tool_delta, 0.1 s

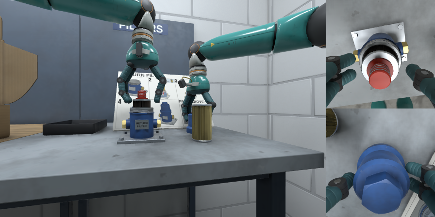R 122 35 437, -1 100 0, -54 -1 84, 64, tips 0 -41 145, 12 40 146, -12 40 147. L -59 -30 344, -1 100 0, 100 1 -6, 65, tips 0 42 145, 12 -40 147, -12 -40 147. Base. Head -7 0. Camera 85, 0 0 100, 100 0 0

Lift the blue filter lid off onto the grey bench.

R500500486500500500515t500493500i500507500m500507500 L500500508500500500489t500494500i500505500m500505500 B500500500 E500499
